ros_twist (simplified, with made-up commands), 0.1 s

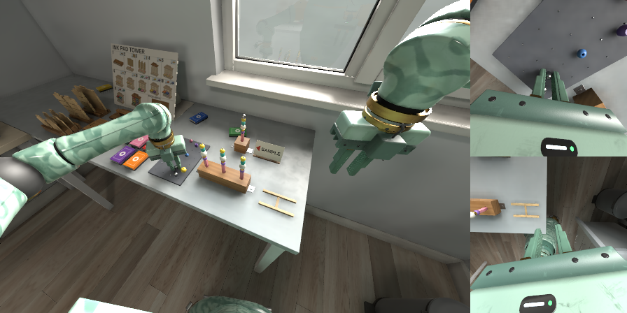R 440 -188 212, 0 1 -100, 0 -100 -1, 26. L 530 278 23, 1 0 -100, 42 -91 1, 14. Base. Camera 206 11 475, 66 9 -74, 14 -99 0

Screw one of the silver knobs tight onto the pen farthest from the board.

right_twist: {linear: {x: 0.000, y: 0.000, z: 0.000}, angular: {x: 0.00, y: 0.00, z: 0.00}}
right_gripper: {position: 0.026}
left_twist: {linear: {x: 0.000, y: 0.000, z: 0.000}, angular: {x: 0.00, y: 0.00, z: 0.00}}
left_gripper: {position: 0.007}
cmd_vel: {linear: {x: 0.000, y: 0.000}, angular: {z: 0.00}}
